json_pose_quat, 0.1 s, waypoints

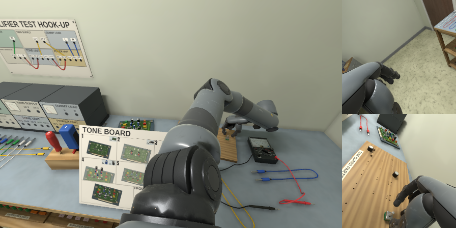R -179 -719 54, 5 -1 -100, 87 -49 4, 12, tips 16 26 123, 25 67 125, 6 44 75, -13 40 67. L 556 242 384, 0 0 -100, -100 0 0, 96, tips 17 13 122, 29 -106 123, 6 -107 125, -18 -107 121. Base. Head -83 35. Camera 60 -87 608, 10 -81 -58, -99 -12 0
{"right": {"position": [-0.179, -0.719, 0.054], "rotation": [0.015, 0.863, 0.504, 0.018], "gripper": 0.012, "thumb": [0.016, 0.026, 0.123], "index": [0.025, 0.067, 0.125], "middle": [0.006, 0.044, 0.075], "ring": [-0.013, 0.040, 0.067]}, "left": {"position": [0.556, 0.242, 0.384], "rotation": [0.000, 0.707, -0.707, 0.000], "gripper": 0.096, "thumb": [0.017, 0.013, 0.122], "index": [0.029, -0.106, 0.123], "middle": [0.006, -0.107, 0.125], "ring": [-0.018, -0.107, 0.121]}, "base": [0.000, 0.000, 0.000], "head": [-1.450, 0.619]}

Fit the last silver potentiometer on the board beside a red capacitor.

{"right": {"position": [-0.177, -0.719, 0.035], "rotation": [0.015, 0.863, 0.504, 0.017], "gripper": 0.013, "thumb": [0.016, 0.026, 0.124], "middle": [0.006, 0.044, 0.074], "ring": [-0.013, 0.040, 0.066]}, "head": [-1.432, 0.618]}
